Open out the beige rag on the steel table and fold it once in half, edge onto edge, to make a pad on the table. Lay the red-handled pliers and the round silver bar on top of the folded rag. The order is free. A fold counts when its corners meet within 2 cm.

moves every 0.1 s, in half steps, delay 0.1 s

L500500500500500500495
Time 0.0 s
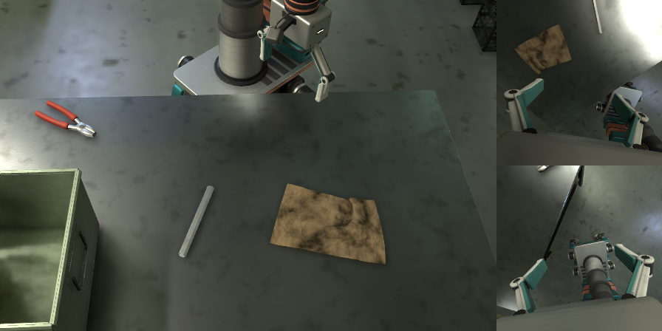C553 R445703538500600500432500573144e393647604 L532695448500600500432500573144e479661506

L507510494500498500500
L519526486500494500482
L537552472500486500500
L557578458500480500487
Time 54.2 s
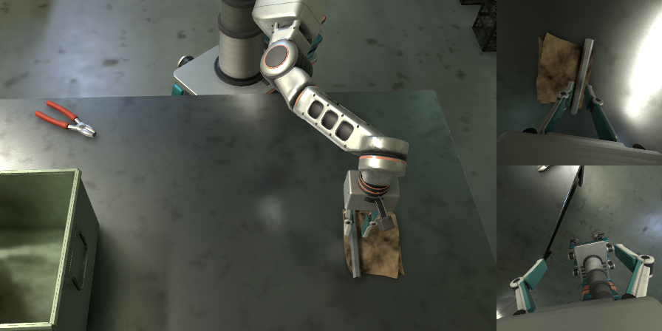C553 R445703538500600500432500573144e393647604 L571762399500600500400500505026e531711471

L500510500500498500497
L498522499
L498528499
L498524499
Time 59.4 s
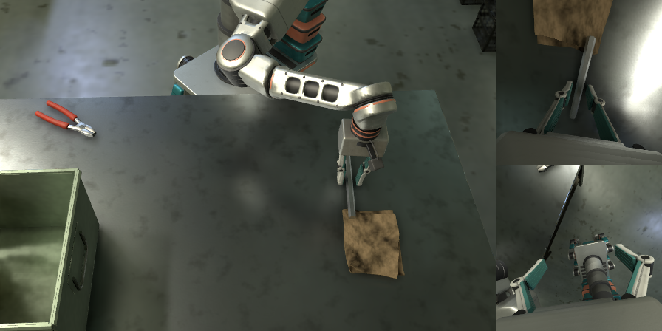C553 R445703538500600500432500573144e393647604 L573766437500600500400500504032e506719485

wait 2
L500482500
L500460494500500500506
L503446465496502499500
L507446428494504500514
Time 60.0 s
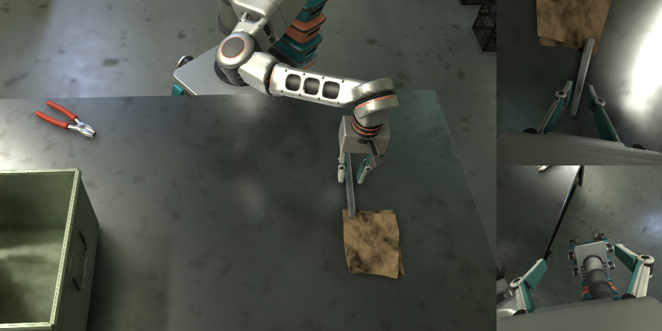C553 R445703538500600500432500573144e393647604 L573762436500600499400500504032e506717484

L513466391489504500500
L516486368484504502508
L517502358482504502500
L517504354482506502509
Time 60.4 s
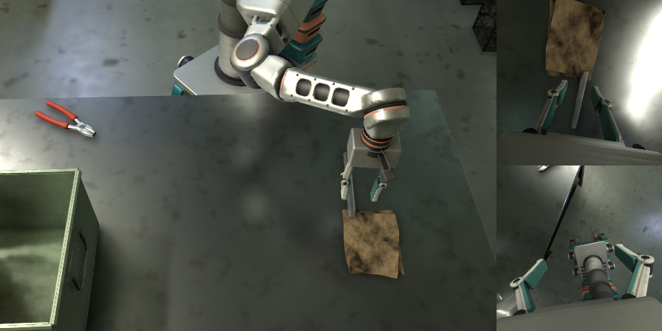C553 R445703538500600500432500573144e393647604 L575757416500600493400500506055e514713478

L517506354482506502500
L516506356480506503507
L514506366480506503500
L512506382480504503500
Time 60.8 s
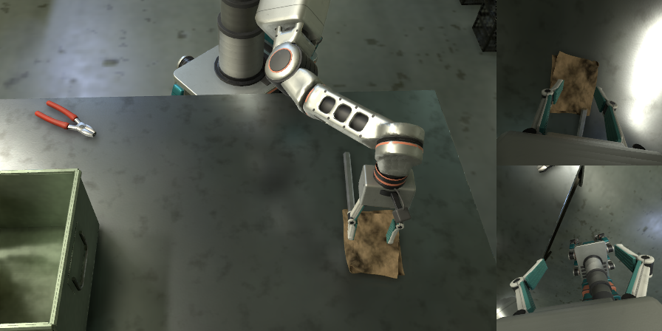C553 R445703538500600500432500573144e393647604 L578758390499599485401500510071e534713471

L508516410484502502500
L505526438488502502500
L501536464
L500538483
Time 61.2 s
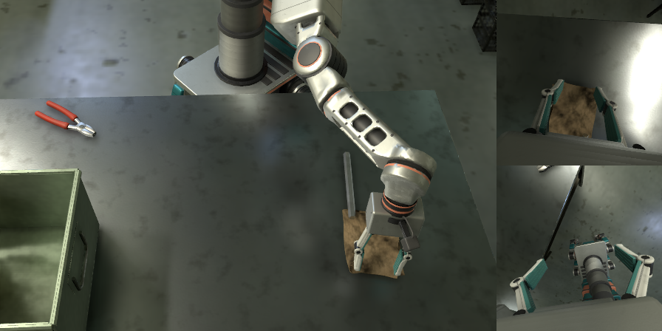C553 R445703538500600500432500573144e393647604 L580761375498598478401500512071e549705468

L500528494496500500500
hold
hold
hold
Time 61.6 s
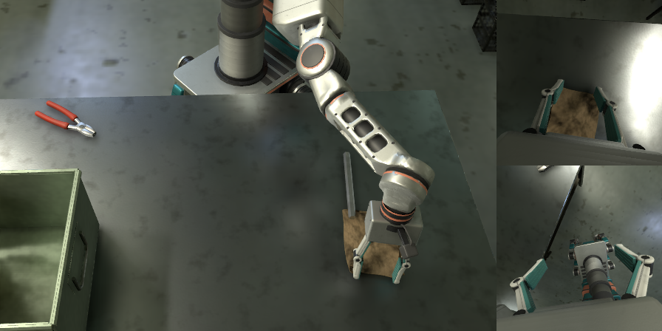C553 R445703538500600500432500573144e393647604 L580765374497597476401500512071e551706468

L499504504500496500500
L498508506500492500500
L498510506
L499510502
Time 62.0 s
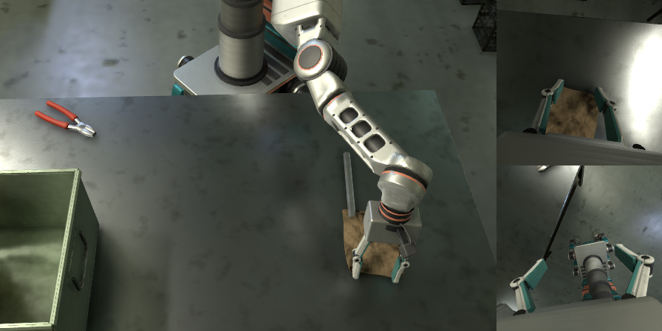C553 R445703538500600500432500573144e393647604 L580766375498597476400500509071e549707468

L500510500
L500510500
L500508500
hold
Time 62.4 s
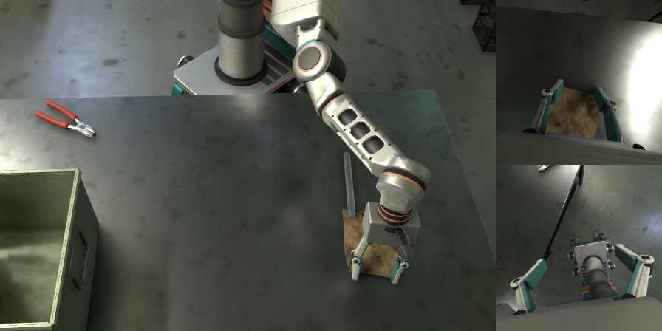C553 R445703538500600500432500573144e393647604 L580767375498597476400500508071e549708468

hold
L504508501500496500503
L506510502500494500507
L507512503500492500500
L506510500500494500503
